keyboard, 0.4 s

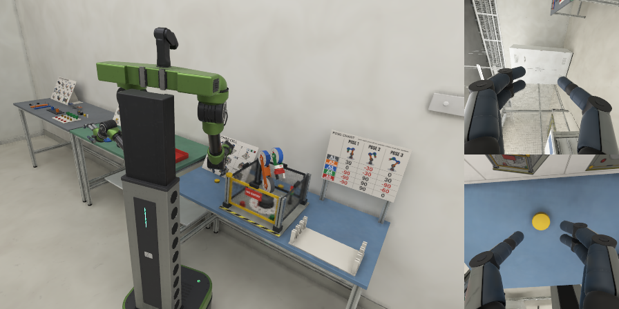R -44 985 1830, 0 100 0, 81 0 -59, 56, tips 0 -37 146, 12 36 147, -12 36 147. L -866 667 1682, -84 7 53, 6 100 -4, 49, tips 0 34 146, 12 -33 146, -12 -32 146. Base. Camera 1842, 3 41 91, 100 -6 0

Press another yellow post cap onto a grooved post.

R> a1 f22 s1 L> x1
